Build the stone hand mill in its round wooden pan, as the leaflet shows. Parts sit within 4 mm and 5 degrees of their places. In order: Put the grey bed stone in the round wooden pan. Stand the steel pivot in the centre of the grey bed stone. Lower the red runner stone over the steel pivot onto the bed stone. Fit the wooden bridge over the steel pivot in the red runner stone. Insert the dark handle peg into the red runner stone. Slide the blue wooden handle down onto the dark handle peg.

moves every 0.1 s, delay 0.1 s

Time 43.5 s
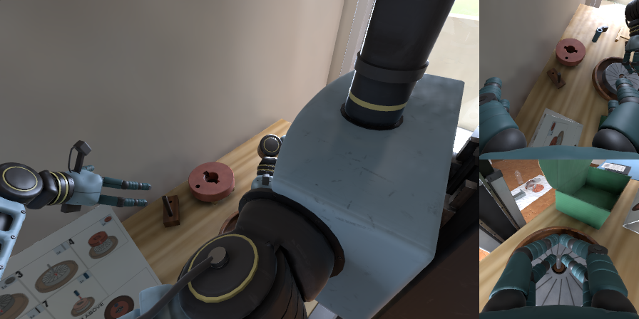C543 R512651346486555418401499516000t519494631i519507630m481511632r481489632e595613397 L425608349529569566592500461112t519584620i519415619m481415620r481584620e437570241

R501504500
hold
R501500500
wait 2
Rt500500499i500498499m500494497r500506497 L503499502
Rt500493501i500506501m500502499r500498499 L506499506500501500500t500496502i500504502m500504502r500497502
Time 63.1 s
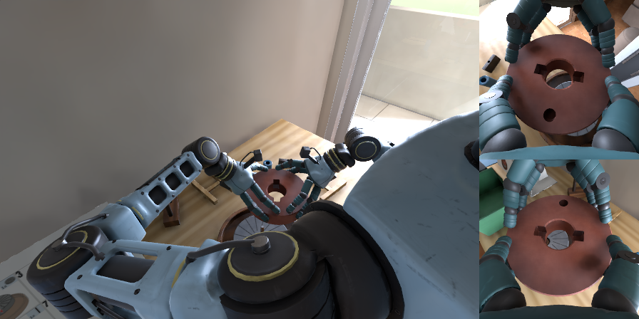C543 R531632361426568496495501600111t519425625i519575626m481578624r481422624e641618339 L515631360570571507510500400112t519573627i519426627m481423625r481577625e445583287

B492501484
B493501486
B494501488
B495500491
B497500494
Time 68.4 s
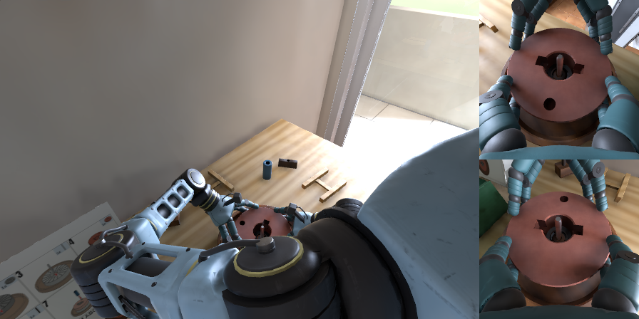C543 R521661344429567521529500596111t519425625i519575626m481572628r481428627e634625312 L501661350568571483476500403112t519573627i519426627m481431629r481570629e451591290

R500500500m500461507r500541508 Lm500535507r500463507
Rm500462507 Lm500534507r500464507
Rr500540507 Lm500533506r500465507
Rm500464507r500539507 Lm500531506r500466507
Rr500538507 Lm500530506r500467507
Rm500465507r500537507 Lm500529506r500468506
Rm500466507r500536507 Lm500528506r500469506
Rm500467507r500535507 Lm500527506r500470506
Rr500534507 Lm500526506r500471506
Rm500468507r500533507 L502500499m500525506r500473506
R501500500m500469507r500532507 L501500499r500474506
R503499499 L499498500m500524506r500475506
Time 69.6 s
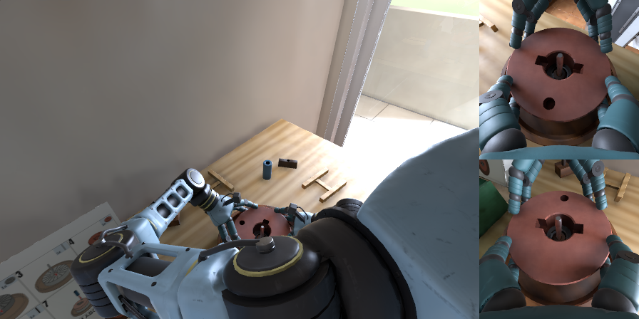C543 R522661344429567521529501596111t519425625i519575626m481571628r481429628e634625312 L500661350568571483476500403112t519573627i519426627m481431629r481569629e451591290

R505496499t500495497i500505497m500476506r500525506 L497495500t500505497i500496497m500517504r500481505
R506489498m500479505r500522505 L496489500m500515503r500484504
R506481498m500482504r500518504 L496481500t500502499i500498499r500484504
R505471499t500499499m500486503r500515503 L497471500t500504497i500496497m500506500r500494501
R504465500t500504502i500497502m500486504r500515504 L499465500i500496497m500501499r500498499
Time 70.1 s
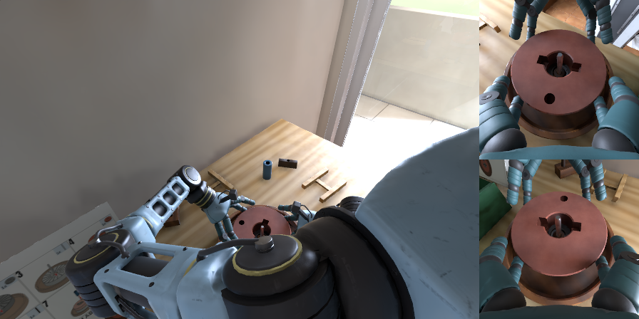C543 R524658344429567521529501596111t519420623i519579623m481565629r481435629e637624311 L498657351568571483477500403112t519577624i519423625m481436629r481564630e450590290

R503464505t500504503m500489504r500511504 L501465499m500496498r500503498
R505470512t500504503i500494504m500501502r500499502e500500514 L500470500m500486495r500514494e493487498
R508479523t500504503i500495504m500512498r500487498 L500479500m500484494r500517493e495490500
R511487532t500510506i500494504m500509499r500490499 L501487500m500487494r500514494
R514494538501499501500t500505503i500494503m500506498 L501494499r500508496
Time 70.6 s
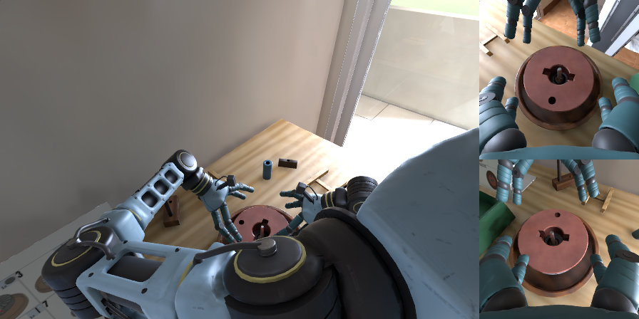C543 R526645350429567521529501596111t519428628i519573628m481563632r481437632e637624317 L498644351568571483477500403112t519581622i519419622m481423624r481577624e447584288

R515497542t500509503i500493503m500497499r500503499 Lm500496498
R516499543i500493503m500496500
R516500544500499500500t500510501i500490501m500495500r500505499 Lr500501499
R516500544i500492501m500495500r500504500
R516499544500499501500t500510500i500490500m500490500r500505500
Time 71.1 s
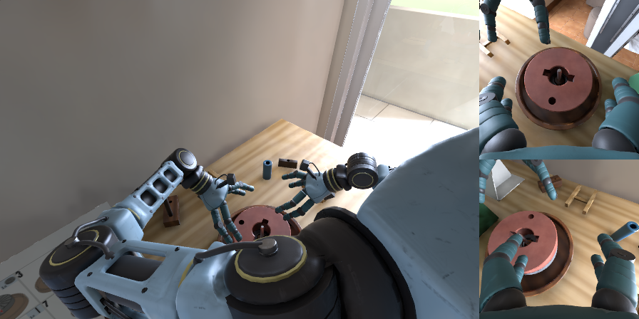C543 R532644369428566520527501596103t519441631i519561631m481559631r481441631e641621329 L498644351568571483476500403112t519581622i519419622m481419622r481580622e447584288

R516499544t500505500i500490500m500495500r500505500
R515500544t500510500i500491500m500491500r500510500
R515503544501499500500t500505500i500496500m500496500r500510500
R515505543t500510500i500491500m500490500r500509500
R515509542t500505500i500490500m500496500r500505500
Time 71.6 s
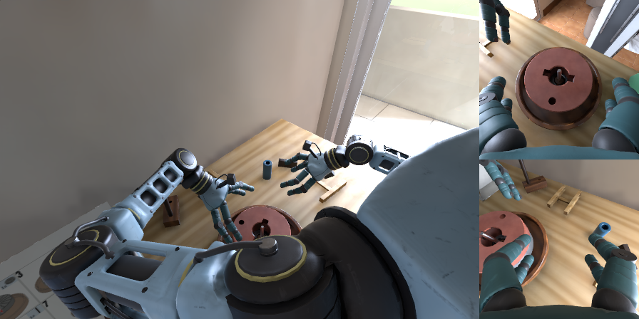C543 R537645387427566519526501597083t519451631i519551631m481550631r481451631e642617337 L498644351568571483476500403112t519581622i519419622m481419622r481581622e447584287

R515512542501500501500t500510500i500489500m500491500r500509500e499490519
R515515542t500505500i500496500m500491500r500505500
R515516541t500510500i500491500m500491500r500510500
R515517541500499500500t500505500i500495500m500490500r500510500
R514517541t500510500i500490500m500491500r500510500
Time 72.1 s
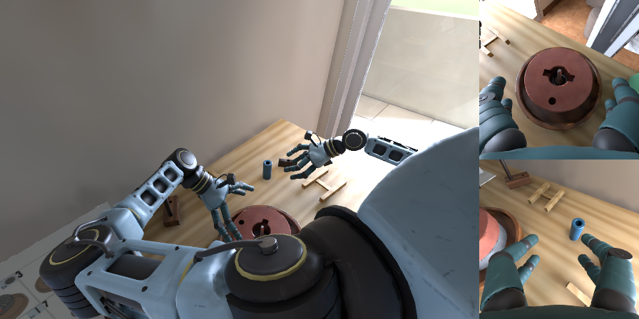C543 R543652408426565519525500597056t519465631i519537631m481537631r481463631e640613346 L498644351568571483476500403112t519581622i519419622m481419622r481581622e447584287

R514517541t500505500i500490500m500495500r500505500
R514516540501500500500t500505500i500490500m500495500r500505500
R515516540t500505500i500495500m500495500r500505500
R514516539501500500500t500505500i500495500m500495500r500505500
R512514535t500505500m500494500r500505500
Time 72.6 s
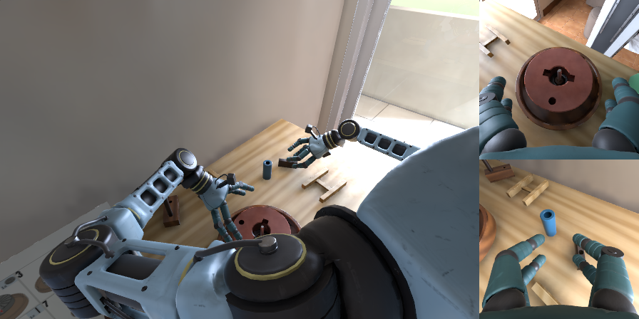C543 R548659426426564518523500597037t519474631i519527631m481528631r481472631e632611354 L498644351568571483476500403112t519581622i519419622m481419622r481581622e447584287

R510512529500500500500t500504499i500492498m500493498r500507498
R507507519t500515495i500477492m500477492r500523492
R504504510501500500500t500500501i500500499m500499500r500502500
Rt500496502i500506502r500496502
R502500500t500493502
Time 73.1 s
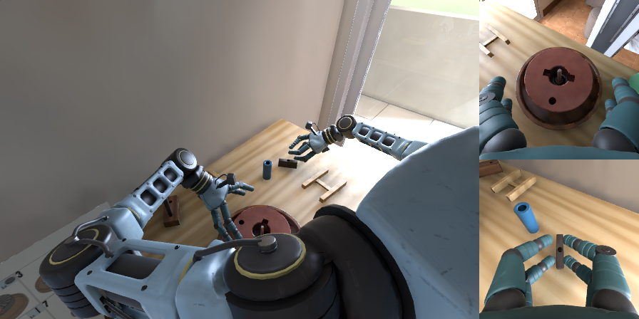C543 R550663435425564517523500597018t519481630i519516629m481516629r481484629e625608358 L498644351568571483476500403112t519581622i519419622m481419622r481581622e447584287

R501499500500500500500
hold
Ri500501500
hold
hold
hold
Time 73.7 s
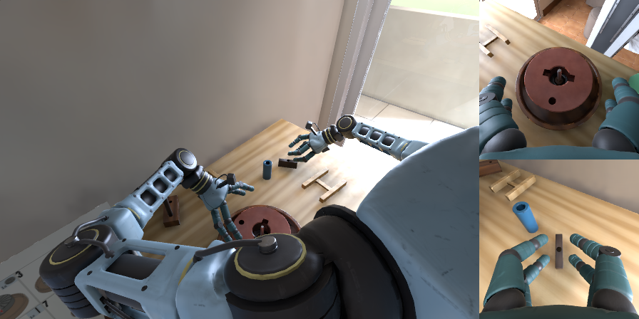C543 R550663435425564517523500597031t519476631i519524631m481523631r481477631e625608359 L498644351568571483476500403112t519581622i519419622m481419622r481581622e447584287

hold
R502499499 L501499500
L502500500
hold
L501500499
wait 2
R499502499
R496505500
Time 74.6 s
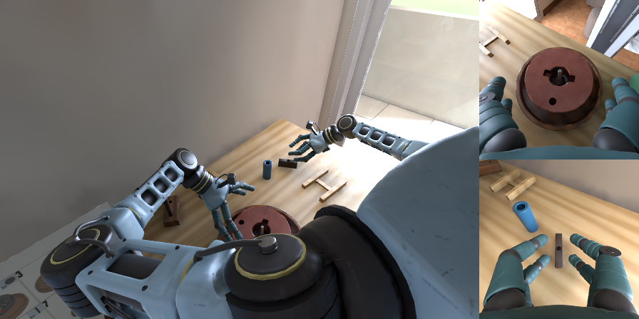C543 R551663435425564517523500597031t519476631i519524631m481523631r481477631e625608359 L498644351568571483476500403112t519581622i519419622m481419622r481581622e447584288

R492511501
R488515502
R487516502
R488514501
R491510500
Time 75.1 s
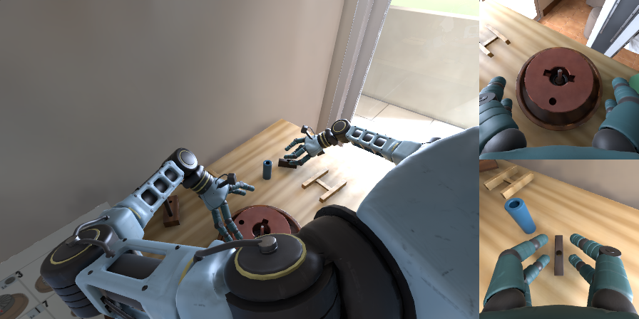C543 R547668436425564517523500597031t519476631i519524631m481523631r481477631e618608360 L498644351568571483476500403112t519581622i519419622m481419622r481581622e447584288

R493507500
R496504500
R498502500
hold
hold
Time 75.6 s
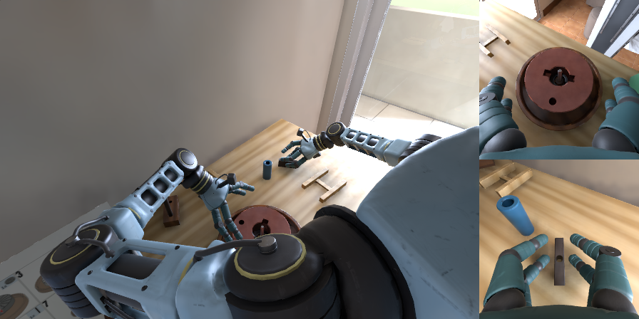C543 R544671437425564517523500597031t519476631i519524631m481523631r481477631e612606362 L498644351568571483476500403112t519581622i519419622m481419622r481581622e447584288

L501499499
Rt500506500i500494500m500494500r500506500
Rt500503500i500498500m500498500r500503500
Rt500505499i500492498m500492498r500508498
Rt500505500i500495500m500495500r500506500
hold
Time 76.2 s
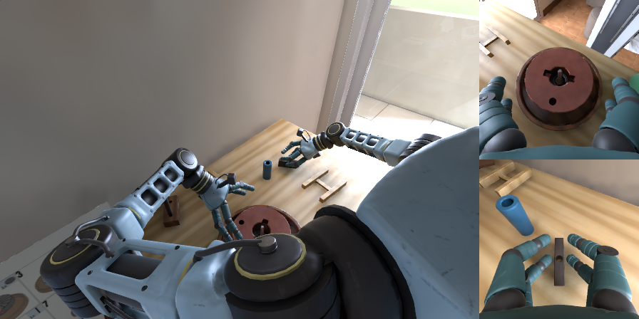C543 R544671437425564517523500597021t519481631i519519631m481518630r481482631e612606362 L498644351568571483476500403112t519581622i519419622m481419622r481581622e447584288

Rt500504501i500497501m500497501r500504501
Rt500502500i500498500r500501500
Rt500503499i500494498m500494498r500506498
Rt500506497i500489495m500488495r500512495
Rt500508496i500486494m500485493r500516493
hold
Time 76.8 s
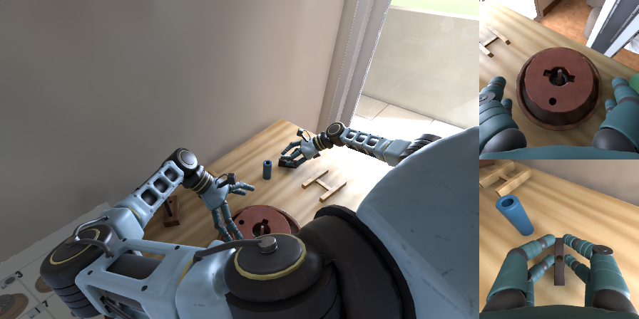C543 R544671437425564517523500597002t519490629i519509628m481514631r481487631e612606362 L498644351568571483476500403112t519581622i519419622m481419622r481581622e447584288

Ri500495498
Rt500500501i500501500m500490496r500511495
Rt500495502i500507503m500498499r500503499
hold
Rt500498500i500503501m500495498r500506498
Rt500504498i500494497m500488495r500512495
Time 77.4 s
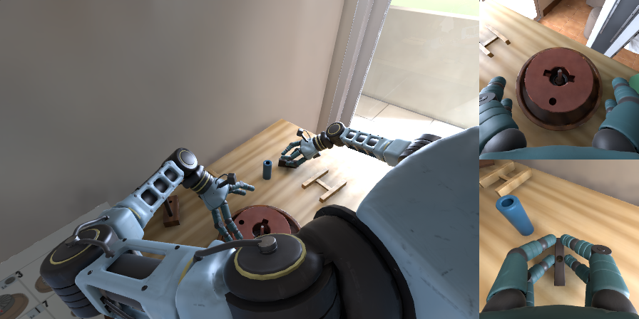C543 R544671437425564517523500597006t519488630i519510629m481515630r481486631e612606362 L498644351568571483476500403112t519581622i519419622m481419622r481581622e447584288

R501496498t500507497i500490495m500485494r500515493
R501494498i500492496
R501488499t500503499r500514494
R500481499t500497501i500505502m500495498r500505498
R500473499t500495502i500507503m500497499r500502499
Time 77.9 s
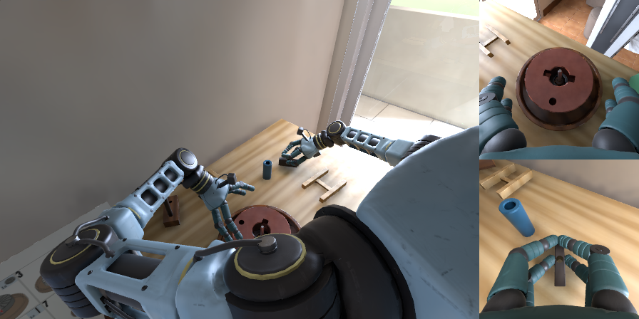C543 R544669437425564517523500597000t519492628i519505627m481514630r481487630e614606361 L498644351568571483476500403112t519581622i519419622m481419622r481581622e447584288

R501470498
R501474498500500500500t500501500i500499500m500491497r500509497
R501482498t500506497i500491496m500486494r500515494
R500491499i500490496m500485495
R500496499i500493497m500486494
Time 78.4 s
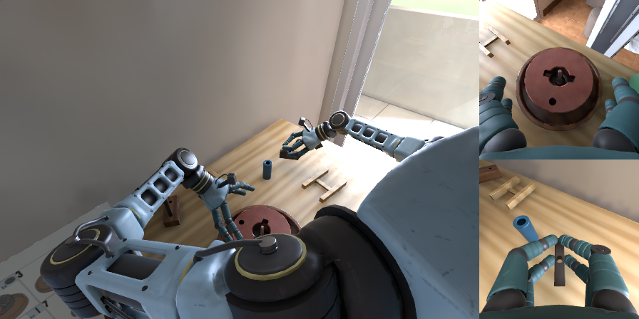C543 R544659436426564518523500597000t519492628i519505627m481514630r481487630e621607360 L498644351568571483476500403112t519581622i519419622m481419622r481581622e447584288

Rt500500501i500499500m500490496r500510496
Rt500495503i500507503m500498499r500502499
hold
R501499498t500499500i500503501m500494498r500506498
R501498496t500505498i500494497m500488495r500512495 L500497500500499500500
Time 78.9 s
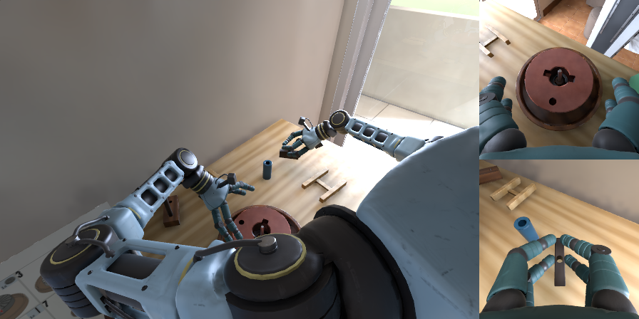C543 R544659436425564518523500597006t519488630i519510629m481515630r481486630e621607360 L498644351568571483476500403112t519581622i519419622m481419622r481581622e447584288

R501496492500498500500t500507497i500490496m500485494r500515494 L498493501500498499500
R501491483500494500500t500505498i500492496 L495482504500494499500
R501486472500490500500 L492471507500490498500
R500480460500485500500t500496501i500505501m500495498r500505498 L489459510500485498500
R501476452500482500500t500495502i500507503m500498500r500502500e528501491 L487451512499482497500
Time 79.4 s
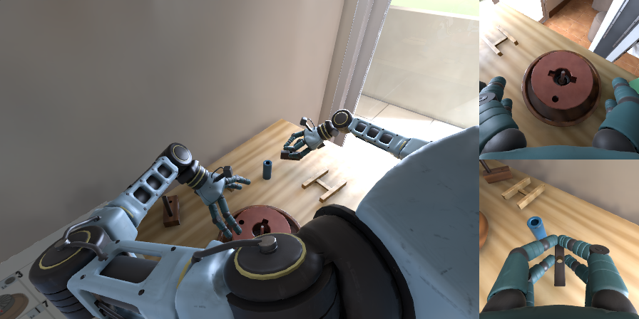C543 R544656430425565512516500599000t519492628i519505627m481514630r481487630e624608359 L496637353571570489484500401112t519581622i519419622m481419622r481581622e445582286

R501473447500480500500r500503499 L485446514499480496500
R501473445500479501500t500501500i500499500m500491497r500509497 L484444515500479495500
R500472444500478501500t500506497i500491496m500485494r500515494 L484444515500479495500
R500472444499478501500t500507497 L484444515501479496500
R500472445499479500500t500504498r500514494 L484444515501479496500e494481488
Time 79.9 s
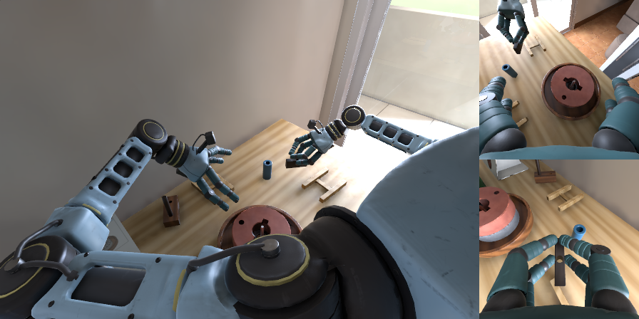C543 R545643405424564488484499599000t519492628i519505627m481514630r481487630e639608354 L488611361574565513518500402112t519581622i519419622m481419622r481581622e441573277

R501473447499479500500t500500501i500499500m500490496r500510496 L485445514501480496500e495482489
R501476452499481500500t500495502i500507503m500497499r500502499 L487451513501482496500e496483491
R501480459499484500500 L490460511501485497500
R500487472499489500500t500498500i500503501m500494498r500505498 L493473507501490498500
R500492483t500504498i500494497m500488495r500512495 L496484504501494499500
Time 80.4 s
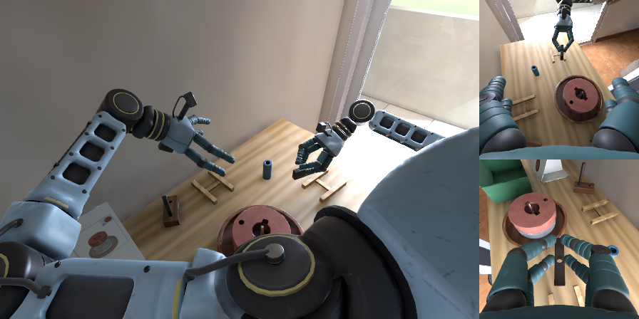C543 R546634386430565471461500592006t519488630i519510629m481515631r481486631e643606353 L483592366572562532541499409112t519581622i519419622m481419622r481581622e439567273

R500496493500497501500t500507497i500490495m500485493r500515493 L499493501
R501498497t500505498i500492496m500486494r500515494 L500497500
hold
Rt500497501i500505502m500495498r500505498 L501499499
Rt500495502i500507503m500498499r500503499
Rr500503499
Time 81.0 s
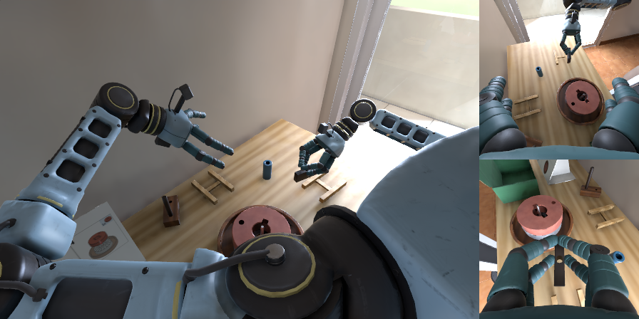C543 R546633383431564468458500591000t519491628i519506627m481514630r481487630e644606353 L482590367571561535544500410112t519581622i519419622m481419622r481581622e439566272

Rt500501500i500499500m500492497r500509497 B499499506
Rt500506498i500491496m500485495r500515494 B498497517
Ri500490496m500485495 B497495530
Rt500504498i500493497m500485494 B497492542
Rt500500499i500499500m500490496r500510496 B496490553
